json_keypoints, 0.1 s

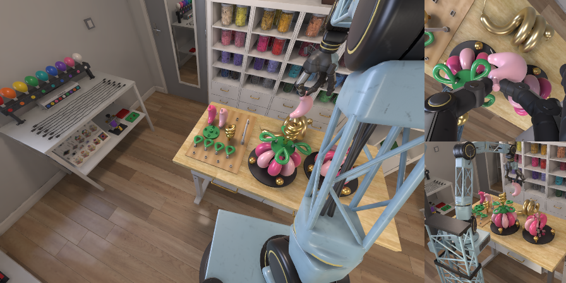R 696 -48 418, 3 -4 -100, 43 -90 4, 6, tips 0 -15 175, 30 100 175, 0 14 177, -30 95 176. Base. Camera 13 220 848, 59 14 -79, 22 -97 0
{"arm": {"points": [692.6, -43.8, 537.6, 690.6, -36.5, 417.2, 701.5, -59.6, 418.3], "thumb": [0.0, -14.5, 174.8], "index": [30.3, 100.0, 174.6], "middle": [0.0, 14.3, 177.0], "ring": [-30.3, 95.2, 176.3]}, "base": [0.0, 0.0, 0.000]}

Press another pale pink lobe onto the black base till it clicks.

{"arm": {"points": [670.8, -105.0, 547.4, 669.9, -101.3, 427.1, 675.2, -120.6, 428.1], "thumb": [0.0, 1.7, 167.1], "index": [30.3, 99.9, 174.7], "middle": [0.0, -11.8, 164.6], "ring": [-30.3, 95.1, 176.4]}}
